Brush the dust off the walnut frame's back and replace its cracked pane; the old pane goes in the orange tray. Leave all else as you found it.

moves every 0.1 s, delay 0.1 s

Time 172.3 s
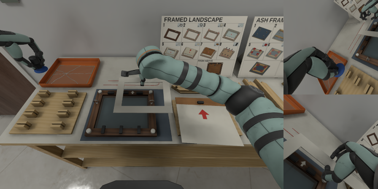C551 R496596346490599505503496600014t514521591i514556592m506538554e570572299 L418558324500600500470500405005t513470604i518451606m503454604e369552255 E500541

R466509494502498502500
R470512495503498502500
R477512496
R484510498502500501500
R493505499
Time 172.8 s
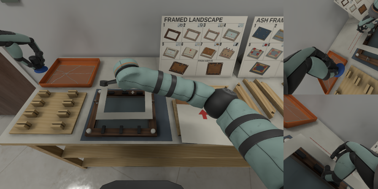C551 R478603343486599508500492600013t514521591i514556592m506538554e556575299 L418558324500600500470500405005t513470604i518451606m503454604e369552255 E500541

R499501499
hold
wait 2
Lm501500500
R502497499
R503497499
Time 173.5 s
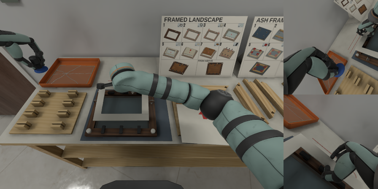C551 R476605343486599509500491600013t514521591i514556592m506538554e554576299 L418558324500600500470500405005t513470604i518451606m503454604e369552255 E500541

hold
hold
hold
R501503498500498497500
R501508497500497495500
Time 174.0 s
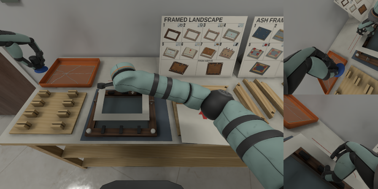C551 R476605343486599509500491600013t514521591i514556592m506538554e555576299 L418558324500600500470500405005t513470604i518451606m504454605e369552255 E500541

R501510498500498496500
R500510498
R500509498500499499500 Lt504488497m499501500
R501507499
R502504499
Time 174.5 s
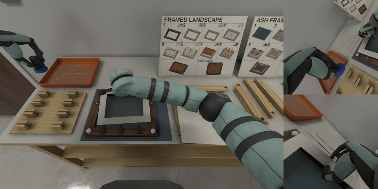C551 R476611343492599508496491600013t514521591i514556592m506538554e554578298 L418558324500600500470500405005t513470605i518451606m504454605e369552255 E500541

Lt502490497i499509497m500501499
R501498499500503501500 Lt501493497i499507497m500500499
R501497499500506501500 Lt501495498i500506498m500499500
R501498499500507500500 Lt501496499i500505499m500498501
R500498499500506500500 Lt501492498i500507498m501500500
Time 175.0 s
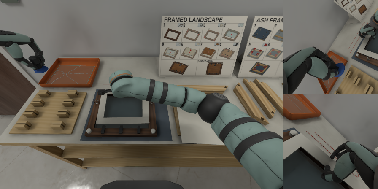C551 R476611343491599509501491600013t514521591i514557592m506538554e553579298 L418558324500600500470500405006t513471604i518450606m503454604e369552255 E500541

R500498499 Lt502488496i499510496m500502499
R501499499500501501500 Lm500502499
R502501498500500503500 Lt502489497i499509497
R502503498500500504500 Lt502489496i499510496
R501502498500500503500 Lt502488496i499511496
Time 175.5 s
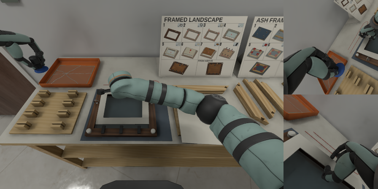C551 R476612343489599509506492599013t513521591i514557592m506538554e552580297 L418558324500600500470500405005t513470604i518450606m503454604e369552255 E500541

R501500497500499502500
R501500496500498501500
R501499495500498501500
R501498492500497501500
R501498489500497500500
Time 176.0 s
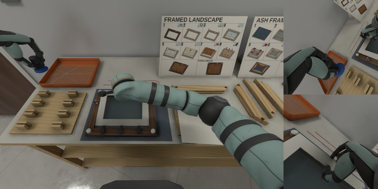C551 R476613341486599508503492600013t514521590i514557592m506538554e554581297 L418558324500600500470500405005t513470604i518450605m503454604e369552255 E500541

R501499489500498500500
R501500491499499500500
R501500495e500498501
hold
Rt499501498
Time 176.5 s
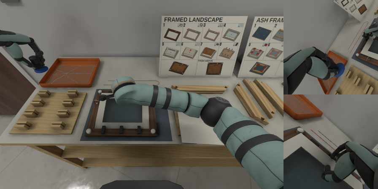C551 R476614338486599507501493600013t514522590i514557592m506538554e556582297 L418558324500600500470500405005t513470604i518450605m503454604e369552255 E500541

hold
hold
R501500498499500500500
R501501499498500500500t501500501i501496498
Rt501500501
Rt501502501i501495498
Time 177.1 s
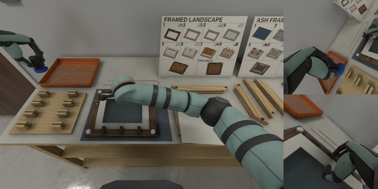C551 R476614338486599506501494600012t514522589i514556592m506538554e556582297 L418558324500600500470500405005t513470604i518450605m503454604e369552255 E500541

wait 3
Rt500499501i500498499m500499502
Rt499495501i499503499m500499506
Rt499492502i499507499m500499507
Rt499492501i499508499
Ri499505500m500500503
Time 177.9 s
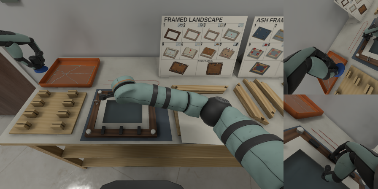C551 R476614338486599505501495600015t514520590i514558591m506536559e556582297 L418558324500600500470500405005t513470604i518450605m503454604e369552255 E500541

Rt500498500
hold
R501498499
R501493499
R501488499
R501483499
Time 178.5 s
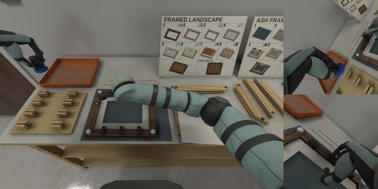C551 R476614338486599505501495600022t513515591i513563591m506536562e556582297 L418558324500600500470500405005t513470604i518450605m503454604e369552255 E500541

R501479499
R501481498
R501486499
R501491499
hold
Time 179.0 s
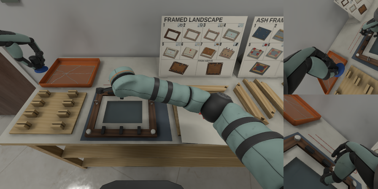C551 R476606338486599505501495600022t513515591i513563591m506536562e555578298 L418558324500600500470500405005t513470604i518450605m503454604e369552255 E500541

hold
hold
R509496498
R518492497500499499500 L503498498t501488496m500500501
R530488496499498498500 L511500497
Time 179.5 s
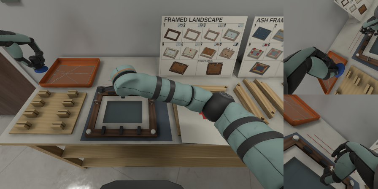C551 R479604337486599505501495600022t513515591i513563591m506536562e556578298 L418558324500600500470500405005t513470604i518450605m503454604e369552255 E500541

R540484495499498497500e533491501 L521502496500501500500
R545483494499498496500 L534505495500503500500
R547482493498497496500 L545508494500504500500t503490497m500501499e512504525
R548481493498497495500 L551509493500504500500t503491497i500510496e516506531
R549481494498497495500 L553509492500504500500i500509497e520505534
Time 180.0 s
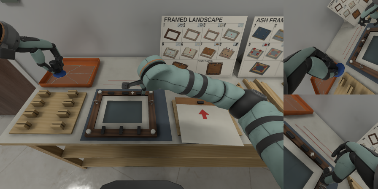C551 R501596335492600503495496600022t513515591i513563591m506536562e575574298 L435562322500600500466500406005t512470604i518450605m503454605e372552262 E500541

R549482494498498496500 L553509492500503499500i499510497e524504535
R549483493498498497500 L554509492500503499500t502489496i498510496e528504536
R549484493498498497500 L554509492500504499500t502488496i499511496e532504536
R550486493499498497500 L554509492500504499500e536504535
R550488493499499498500 L553509492500504500500e540504534
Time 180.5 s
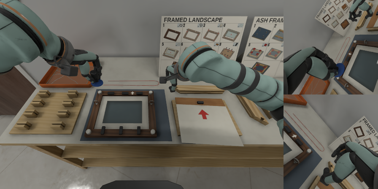C551 R527587331498600501491499600022t513515591i513563591m506536562e597567290 L464568319500600500460500408005t512470604i518451605m503454605e386553281 E500541

R550489493499500498500 L553509493501504500500t503488496
R550490493 L553509493501504499500
R550491492e532496463 L552509492500504499500
R550492492e530497460 L552509492500504499500
R550492493e527493459 L552509492500504499500
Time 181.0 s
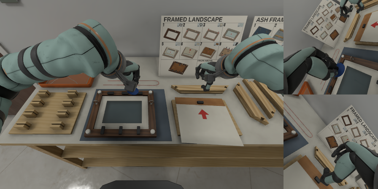C551 R552583328499600500490500600022t513515591i513563591m506536562e617563272 L490573316499600500454500411005t512470604i519451605m503454605e409553298 E500541

R549492493e523491459 L552510492500504499500
R549492492e519492459 L551510493500504499500
R549492493e515493462 L551509493500503499500
R548492493e511496466 L551510493500503498500
R548492493e508501469 L551510493500504498500
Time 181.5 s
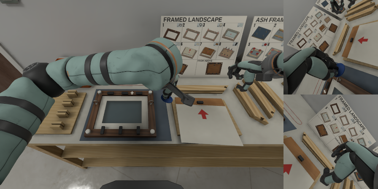C551 R582579325499600500490500600022t513515591i513563591m506536562e629558249 L522580312499600500448499415005t512470604i519451605m503454605e436556304 E500541

R549492492e505506474 L551509493500504499500
R549493492e503511479 L551509493501504499500t504488497i498511496
R548493492e501512486 L551510493501504499500
R546492493e500510490 L548513494500503498500
R543493494e500508494 L543517494500503498500t504490496i499510496e535497486
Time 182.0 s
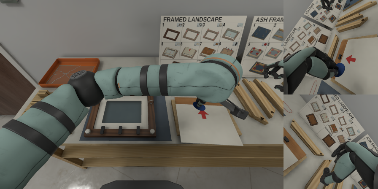C551 R607575321499600500490499600022t513515591i513563591m506536562e632562235 L548586309498600500442499419005t513470605i518450606m503454605e462559300 E500541

R533494495 L531526495t503493497i499508497m500499500e523492491
R521496496 L517532498501502498500t502495498i499507498e512496495
R509497497 L506529500t502493498m501500500e505499498
L500522501500500499500t502489496i499510496m500502499e501498500
R499499499 L498512500t502488496e501499500
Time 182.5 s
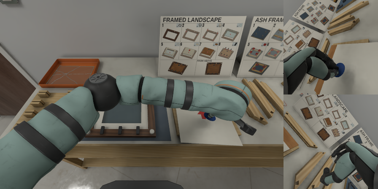C551 R623574319499600500490500600022t513515591i513563591m506536562e631564232 L563602307499600500439500421006t513471604i517450606m504453605e473557296 E500541

Li500511496m500502499
hold
hold
hold
hold
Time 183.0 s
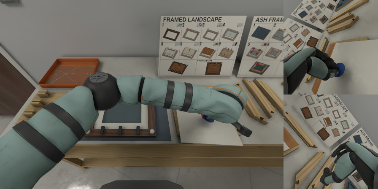C551 R623574319500600500490500600022t513515591i513563591m506536562e631564232 L563604307500600500439500421005t513471604i519451605m504454604e473556296 E500541

R497498499
R496498499
hold
hold
L498504500e501500500
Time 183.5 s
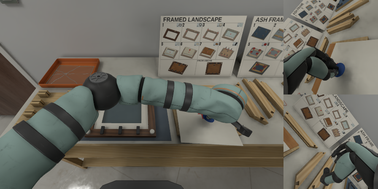C551 R622574319500600500490500600022t513515591i513563591m506536562e632564232 L563604307500600500439500421005t513471604i519451605m504454604e473557296 E500541

L498510502e501500500
L498512502e502498499
L499512501e502495499
L499511499e502495499
L499508499e502497499
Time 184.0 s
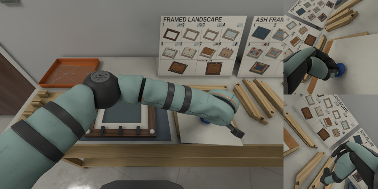C551 R622574319500600500491500600022t513515591i513563591m506536562e632564232 L562610308500600500439500421005t513471604i519451605m504454604e474555296 E500541

L499503499t502488496m500500501e503499498
L499501499e501500499
L499494499e501491500
L498484500e502480500
L495474501e496476502
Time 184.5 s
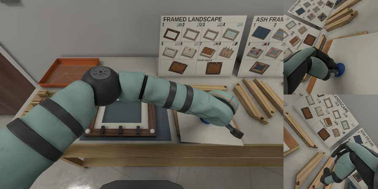C551 R622574319500600500491500600022t513515591i513563591m506536562e632564232 L562610308500600500439500421005t513470604i519451606m504454605e474552295 E500541

L488470501
L473477506
L459486512501499500500
L451493515502499500500e457498514
L449496516502499500500e453503512
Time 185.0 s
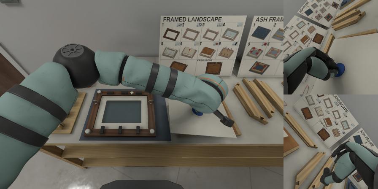C551 R622574319500600500490500600022t513515591i513563591m506536562e631564233 L549599312500600502440502420005t513470604i519451606m504454605e463542300 E500541

L450497515502498500500
L450497515
L450496515501499501500
L449497515502499501500t503489497m500501499
L450497515502499501500
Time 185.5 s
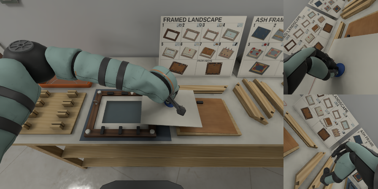C551 R622574319500600500490500600022t513515591i513563591m506536562e632565232 L522598321501600505442505419005t513470604i519451606m504454605e437542304 E500541

L451498513502498501500
L453499510503498501500
L455500505503499500500
L457501501504500500500t503491497i498509497m500499500
L459502499504500501500
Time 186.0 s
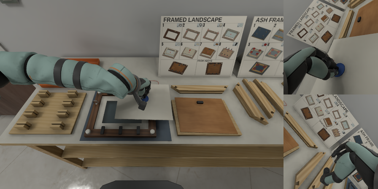C551 R623574319500600500490500600022t513515591i513563591m506536562e632565232 L497598327501599511443510418005t513470604i519451606m504454604e412543299 E500541

L460502498504500501500t503492498i499508497
L463502497504500500500t502491497i500509496e468500480
L469502497504500500500t502490497i500510496m500501499e474499482
L477501498503500501500t502488496i499510496m500502499
L487500499i499511496
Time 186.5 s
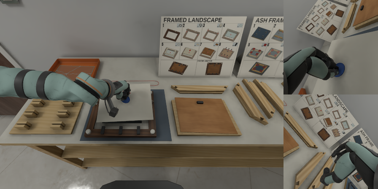C551 R623574320500600500491500600022t513515591i513563591m506536562e632565233 L478600326501598519443516419006t514471604i518450605m503454604e393544289 E500541

hold
hold
hold
hold
L499504498501505503500
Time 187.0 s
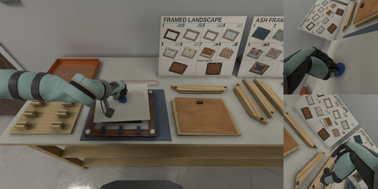C551 R623574320500600500491500600022t513515591i513563591m506536562e632565232 L476600327500598519443516419005t514470604i518450605m503455604e391543287 E500541

L500510498502510506500
L500513499501508505500
L500512499
L499507498
L499501498501500500500
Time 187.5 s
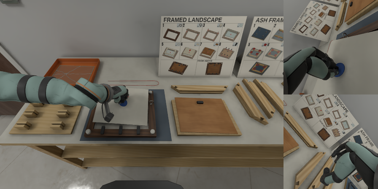C551 R623574320500600500491500600022t513515591i513563591m506536562e632565232 L477606326496598521434513426005t514470604i518450605m503455604e392546288 E500541

L499498499501497500500
L500497499500493500500
L500498499500492500500
L500498499500493500500
L499499499500496499500
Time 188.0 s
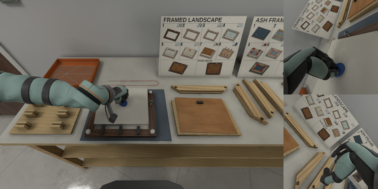C551 R623574320500600500491500600022t513515591i513563591m506536562e632565232 L477607326493598521441513420005t513470604i518450605m503454604e393547289 E500541

L498500499
L498502498501500497500
L498503498501500496500
L498503498500501496500
L499502497500501497500
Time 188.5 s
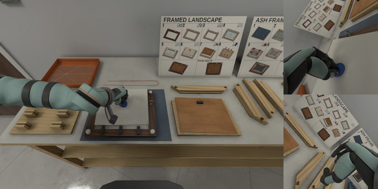C551 R623574320500600500490500600022t513515591i513563591m506536562e632565232 L476608326497598521444516419005t513470604i518451605m503454604e392550288 E500541

L499500496500502498500
L499499495500503499500
L499498492500504500500
L499498489500504500500
L499499489
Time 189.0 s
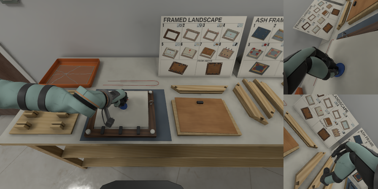C551 R623574320500600500491500600022t513515591i513563591m506536562e632565232 L476609323501598521440517422005t513470604i518450605m503454604e390551286 E500541

L499500491499501500500t501488496
hold
L499499497
hold
hold
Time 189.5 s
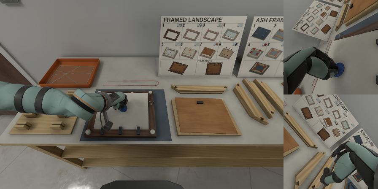C551 R623574319500600500491500600022t513515591i513563591m506536562e632565232 L476609321501598520438516423005t513469604i518450606m503454604e389551285 E500541

L499501499497500500500
L499503500494500500500
L499505501493500500500
L499506502492500500500e504493504
L499506502491500500500
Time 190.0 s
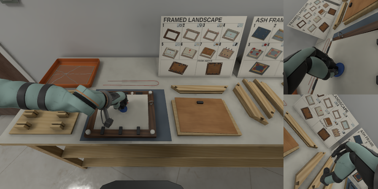C551 R623574319500600500491500600022t513515591i513563591m506536562e632565232 L476611321501599513439511422005t513469604i518450606m503454604e390550286 E500541

L499504502491500500500
hold
hold
hold
L501500503491500506500
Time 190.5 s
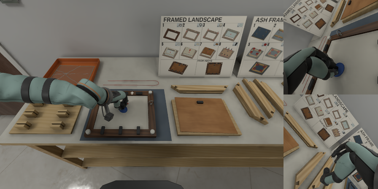C551 R623574320500600500491500600022t513515591i513563591m506536562e632565233 L476613322501600502439502421004t513469604i518450605m503454604e391547288 E500541

L503500505483500513500
L504499506481500515500
L504498506481500515500m500499500
L504498507481500516500
L504498506482500515500
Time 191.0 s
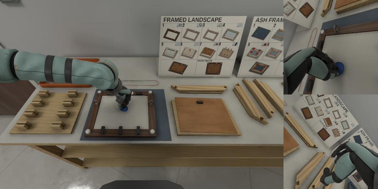C551 R623574320500600500491500600022t513515591i513563591m506536562e632565233 L477612324481595476441469425007t513473605i518452605m503455603e404539296 E500541

L502497503488500510500i499507498m500501500
L500495500
L499491499t503487496i500509497
L499486498
L499484498
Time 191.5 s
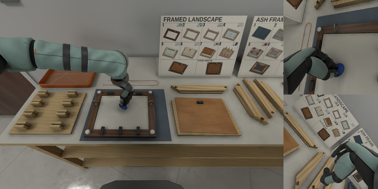C551 R623574319500600500490500600022t513515591i513563591m506536562e632564232 L478609325468586459447448432005t512470604i518451606m503454604e415535299 E500541

L499485499
L499491500
R499498499 Lt503490497
hold
hold
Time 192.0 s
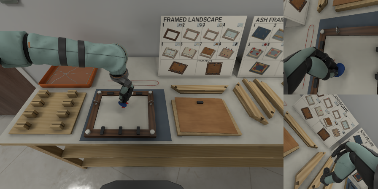C551 R623574319500600500491500600022t513515591i513563591m506536562e632564232 L478605325468586460447448432004t512470604i519451606m503455604e414532298 E500541

Lm500499500
Rt500499503i500503505m499500504
Rt501492510i500511512m499502518 Lt504490497
Rt501483513i502520512m498519535 Lm500501500
Rt500478508i504520506m498547536
Rt500484503i504512501m499545523
